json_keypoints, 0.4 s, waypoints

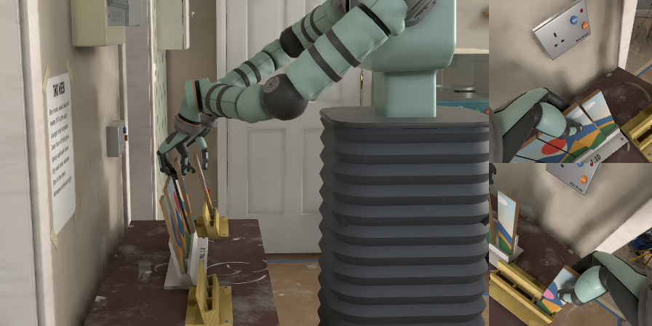R 444 -334 157, -25 25 -94, 97 -1 -26, 19, tips 12 23 105, 18 55 105, 3 55 105. L 484 -96 192, -24 -25 -94, -97 0 25, 5, tips 13 -29 105, 18 -47 106, 3 -47 105. Base. Camera 387 1573 531, -4 -98 -19, -100 4 0
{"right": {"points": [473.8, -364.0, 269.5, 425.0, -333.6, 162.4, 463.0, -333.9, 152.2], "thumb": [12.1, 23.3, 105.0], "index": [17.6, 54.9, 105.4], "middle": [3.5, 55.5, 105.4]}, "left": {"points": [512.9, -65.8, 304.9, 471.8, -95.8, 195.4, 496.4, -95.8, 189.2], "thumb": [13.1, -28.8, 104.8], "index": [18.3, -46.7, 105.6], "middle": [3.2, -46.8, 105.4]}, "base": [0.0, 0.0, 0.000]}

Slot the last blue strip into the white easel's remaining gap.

{"right": {"points": [473.8, -363.3, 269.4, 434.4, -333.0, 159.8, 453.7, -333.1, 154.6], "thumb": [12.8, 34.7, 105.1], "index": [17.6, 45.7, 105.5], "middle": [3.5, 46.2, 105.5]}, "left": {"points": [527.2, -66.8, 299.0, 486.5, -93.9, 188.9, 505.8, -94.5, 183.7], "thumb": [13.7, -35.2, 103.0], "index": [17.9, -43.7, 104.6], "middle": [3.4, -44.1, 104.2]}, "base": [-0.2, 0.0, 0.000]}
